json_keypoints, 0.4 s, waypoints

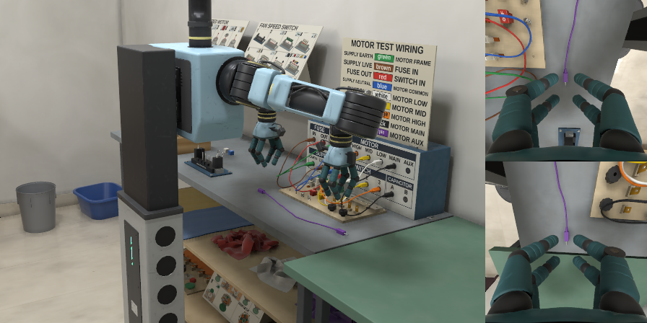R 353 -234 919, 0 0 -100, 100 7 0, 20, tips 18 -18 131, 19 18 131, -19 18 131, -19 -18 131. L 354 129 919, 0 0 -100, -100 -3 0, 21, tips 19 19 131, 19 -18 131, -19 -18 131, -19 18 131. Base. Camera -659 -1400 1437, 50 82 -27, 86 -52 1
{"right": {"points": [353.9, -233.9, 1038.7, 333.5, -235.2, 918.8, 373.3, -232.3, 918.6], "thumb": [18.3, -18.2, 131.0], "index": [18.6, 17.9, 131.0], "middle": [-18.6, 18.2, 130.8], "ring": [-18.6, -17.8, 131.2]}, "left": {"points": [354.1, 129.0, 1038.9, 333.8, 128.4, 918.8, 374.5, 129.5, 918.9], "thumb": [18.9, 18.5, 130.8], "index": [18.6, -18.5, 130.8], "middle": [-18.6, -18.0, 130.9], "ring": [-18.6, 18.2, 130.9]}, "base": [0.0, 0.0, 0.000]}

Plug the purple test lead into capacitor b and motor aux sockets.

{"right": {"points": [354.0, -233.9, 978.7, 333.6, -235.2, 858.8, 373.2, -232.3, 858.6], "index": [18.6, 17.8, 131.1], "middle": [-18.6, 18.1, 130.9], "ring": [-18.6, -17.7, 131.3]}, "left": {"points": [354.2, 129.0, 978.9, 333.4, 128.4, 858.9, 374.8, 129.5, 858.8], "thumb": [18.9, 19.1, 131.6], "index": [18.6, -18.5, 130.7], "middle": [-18.6, -18.7, 130.7], "ring": [-18.6, 18.6, 130.8]}, "base": [-0.1, 0.1, 0.000]}
